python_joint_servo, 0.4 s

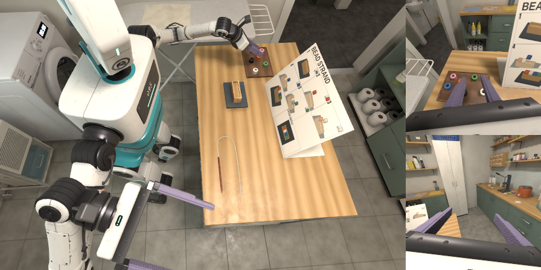R joints 11 73 60 143 -103 99 51, 372 -407 431, 95 -12 -29, -18 -96 -19, 128. L joints 8 53 7 118 -149 80 41, 535 481 128, 72 27 -64, 40 -91 7, 44. Torso joints 368. Base. Camera 381 -396 891, -6 43 -90, 99 15 1
right.servo_j([0.189, 1.275, 1.050, 2.489, -1.793, 1.720, 0.884])
right.gripper.move(0.128)
left.servo_j([0.148, 0.934, 0.121, 2.065, -2.602, 1.392, 0.721])
left.gripper.move(0.044)
torso.move(0.368)
base.move(0.000, 0.000, 0.000)

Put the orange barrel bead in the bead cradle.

right.servo_j([0.188, 1.272, 1.050, 2.491, -1.794, 1.720, 0.882])
left.servo_j([0.370, 0.919, -0.087, 1.835, -2.730, 1.488, 0.819])
